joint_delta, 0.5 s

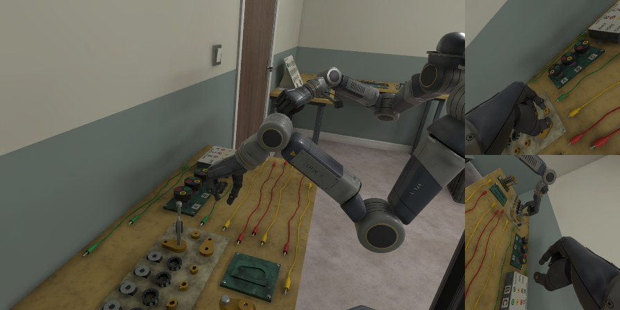R joints 60 58 -75 103 83 -50 -58, 535 -120 1031, 57 19 -80, 14 94 32, 8, tips 15 30 125, 15 62 125, 6 44 75, -10 40 66, -21 39 60. L joints 14 28 -4 94 8 -85 -9, 559 263 920, 2 0 -100, -100 1 -2, 9, tips 15 -30 125, 15 -63 125, 6 -44 75, -10 -40 66, -21 -39 60. Torso joints 602. Base. Camera 292 873 1333, 35 -85 -40, -91 -40 6

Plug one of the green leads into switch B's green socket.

R504500498512493500510499t500500500i500501500m500500500r500500501l500500500 L504496502509503496496501t500500499i500499500m500501499r501500500l500500500 B588445541
